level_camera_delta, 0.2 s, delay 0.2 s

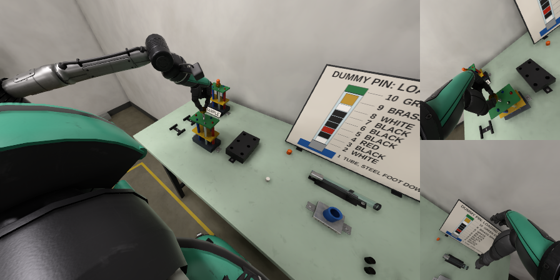R 398 23 275, 0 100 0, 62 0 78, 96, tips 15 -12 123, 21 106 124, 4 106 125, -13 107 122, -28 104 102. L -40 288 435, 1 100 0, -66 1 -75, 2, tips 15 -36 123, 16 -60 124, 6 -45 63, -10 -42 57, -22 -41 51. Base. Head 39 43. Camera 1337, -4 73 68, 100 5 0

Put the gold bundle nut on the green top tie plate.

R500500500 L500499501492500495498t501497499i500503499m500500500r500500500l500500500 B500500500
